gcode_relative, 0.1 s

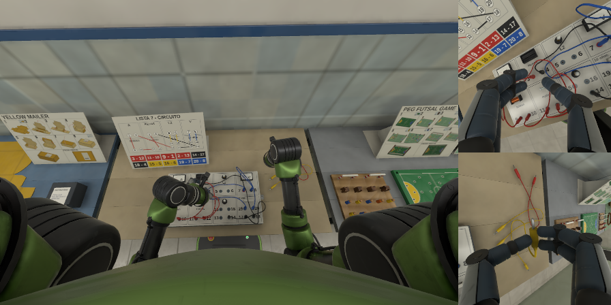R 426 -244 217, 32 -57 -76, 2 -79 61, 7, tips 0 -12 128, 12 12 130, -12 11 130. L 309 116 196, 49 4 -87, -46 -84 -29, 22, tips 0 20 146, 12 -19 147, -12 -19 146. Base. Head 0 62. Camera 95 0 905, 47 0 -88, 0 -100 0

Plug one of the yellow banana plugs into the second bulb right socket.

T1 G91 G1 X5.3 Y3.7 Z-0.4 A3.4 B0.7 C-7.2 S0.0
T2 G91 G1 X10.8 Y-16.2 Z8.9 A-1.1 B-3.7 C-4.3 S22.1
